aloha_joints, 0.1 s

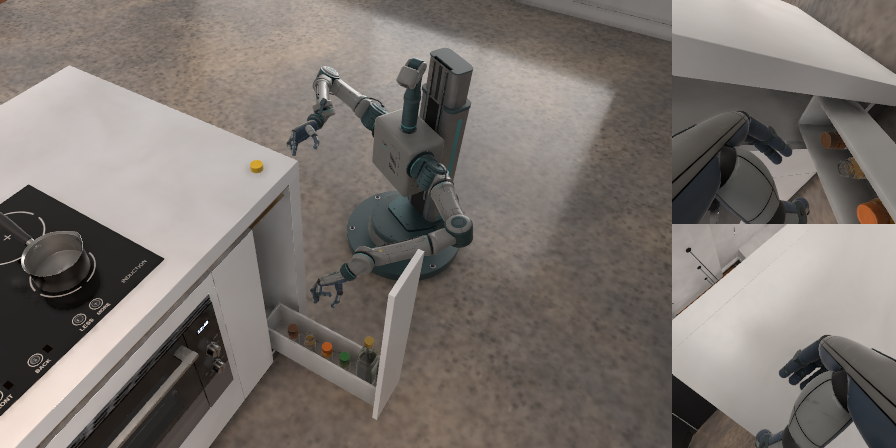R joints 126 75 81 138 45 39 -45, 478 -43 709, 30 94 -14, 95 -30 -1, 62, tips 15 9 122, 22 85 123, 4 86 123, -12 86 119, -28 88 105. L joints 108 78 61 99 -94 -35 -22, 622 385 376, 44 39 -81, -66 75 0, 48, tips 15 -16 122, 24 -79 123, 7 -80 123, -8 -31 78, -18 -32 70. Torso joints 238. Camera 1124 1374 2006, -32 -59 -74, -88 48 1
[1.888, 1.358, 1.071, 1.735, -1.645, -0.612, -0.377, 0.52, 0.015, -0.016, 0.122, 0.024, -0.079, 0.123, 0.007, -0.080, 0.123, -0.008, -0.031, 0.078, -0.018, -0.032, 0.070, 2.206, 1.314, 1.414, 2.411, 0.782, 0.689, -0.783, 0.67, 0.015, 0.009, 0.122, 0.022, 0.085, 0.123, 0.004, 0.086, 0.123, -0.012, 0.086, 0.119, -0.028, 0.088, 0.105, 0.238]

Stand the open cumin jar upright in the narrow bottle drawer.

[1.915, 1.416, 1.073, 1.819, -1.749, -0.634, -0.302, 0.52, 0.015, -0.016, 0.122, 0.024, -0.080, 0.123, 0.007, -0.080, 0.123, -0.008, -0.031, 0.078, -0.018, -0.032, 0.070, 2.207, 1.312, 1.414, 2.410, 0.782, 0.691, -0.783, 0.67, 0.015, 0.008, 0.122, 0.022, 0.085, 0.123, 0.004, 0.086, 0.123, -0.012, 0.086, 0.119, -0.027, 0.088, 0.105, 0.238]
